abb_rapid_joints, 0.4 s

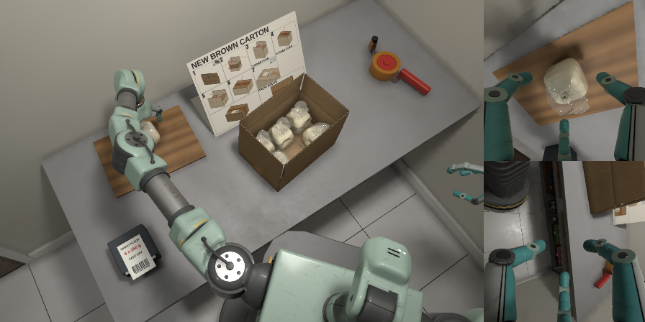R joints 93 65 -104 86 -69 73 146, 518 -321 210, 11 63 -77, 92 22 32, 66, tips 0 -41 147, 36 21 147, -35 20 146. L joints 88 62 -118 41 -96 86 -87, 453 675 100, -7 5 -100, 77 -63 -9, 109, tips 0 62 147, 54 -31 147, -54 -31 147. Torso joints 420. Base. Camera -50 163 1252, 38 12 -92, 30 -95 0
T_ROB_R: MoveAbsJ [92.8,65.2,-103.9,85.6,-69.4,73.1,146.3], vmax, fine, tool0;
T_ROB_R: g_MoveTo 66.3;
T_ROB_R: Set_thumb [0.0,-41.3,146.6];
T_ROB_R: Set_index [35.9,20.9,146.5];
T_ROB_R: Set_middle [-35.3,20.2,146.3];
T_ROB_L: MoveAbsJ [87.6,61.7,-118.3,40.7,-96.1,85.6,-87.1], vmax, fine, tool0;
T_ROB_L: g_MoveTo 108.9;
T_ROB_L: Set_thumb [0.0,62.4,146.6];
T_ROB_L: Set_index [54.3,-31.2,146.6];
T_ROB_L: Set_middle [-54.0,-31.2,146.5];
Set_torso [420.1];
Set_base [0.0,0.0,0.0];

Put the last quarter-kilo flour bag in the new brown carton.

T_ROB_R: g_MoveTo 66.7;
T_ROB_R: Set_thumb [0.0,-41.0,146.7];
T_ROB_R: Set_index [36.2,20.5,146.4];
T_ROB_R: Set_middle [-35.4,20.3,146.2];
T_ROB_L: MoveAbsJ [81.3,59.4,-116.0,36.0,-92.5,82.0,-88.0], vmax, fine, tool0;
T_ROB_L: g_MoveTo 109.4;
T_ROB_L: Set_thumb [0.0,62.6,146.6];
T_ROB_L: Set_index [54.6,-31.3,146.6];
T_ROB_L: Set_middle [-54.2,-31.4,146.5];
Set_base [-0.1,0.0,0.0];
